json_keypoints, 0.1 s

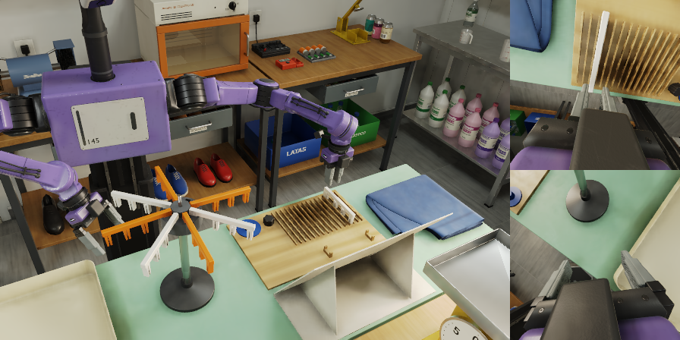R 391 -61 130, 35 44 -83, 78 -62 -1, 94. L 320 657 108, 0 -1 -100, 13 -99 1, 24. Base. Camera 1311 -13 1006, -74 29 -60, 34 94 3
{"right": {"points": [349.1, -113.5, 229.7, 346.0, -25.1, 130.5, 435.1, -96.3, 129.9]}, "left": {"points": [320.2, 658.3, 228.4, 323.0, 635.6, 108.6, 317.2, 679.1, 108.3]}, "base": [0.0, 0.0, 0.000]}

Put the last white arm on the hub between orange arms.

{"right": {"points": [349.3, -113.8, 229.5, 346.3, -25.5, 130.4, 435.3, -96.7, 129.7]}, "left": {"points": [317.9, 661.1, 210.2, 320.8, 639.3, 90.2, 315.1, 682.8, 90.2]}, "base": [0.0, -0.1, 0.000]}
